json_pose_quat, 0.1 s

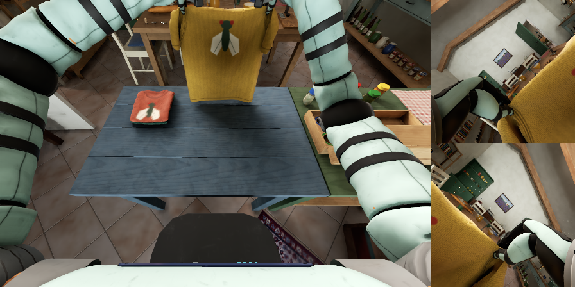R 732 -149 1180, 56 0 -83, 83 0 56, 0, tips 12 31 104, 18 41 105, 3 41 105. L 732 106 1179, 55 0 -83, -83 2 -55, 0, tips 13 -30 105, 18 -41 105, 3 -41 105. Base. Head 0 50. Camera 154 9 1336, 52 -1 -86, 0 -100 1
{"right": {"position": [0.732, -0.149, 1.180], "rotation": [0.206, 0.676, 0.677, 0.205], "gripper": 0.000, "thumb": [0.012, 0.031, 0.104], "index": [0.018, 0.041, 0.105], "middle": [0.003, 0.041, 0.105]}, "left": {"position": [0.732, 0.106, 1.179], "rotation": [0.204, -0.672, 0.683, -0.203], "gripper": 0.000, "thumb": [0.013, -0.030, 0.105], "index": [0.018, -0.041, 0.105], "middle": [0.003, -0.041, 0.105]}, "base": [0.000, 0.000, 0.000], "head": [0.001, 0.872]}

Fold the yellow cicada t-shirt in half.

{"right": {"position": [0.734, -0.148, 1.195], "rotation": [0.212, 0.675, 0.673, 0.216], "thumb": [0.018, 0.068, 0.082], "index": [0.014, 0.016, 0.089], "middle": [0.005, 0.028, 0.098]}, "left": {"position": [0.735, 0.108, 1.195], "rotation": [0.210, -0.673, 0.676, -0.214], "thumb": [0.019, -0.069, 0.082], "index": [0.014, -0.015, 0.089], "middle": [0.005, -0.028, 0.097]}, "head": [-0.001, 0.872]}
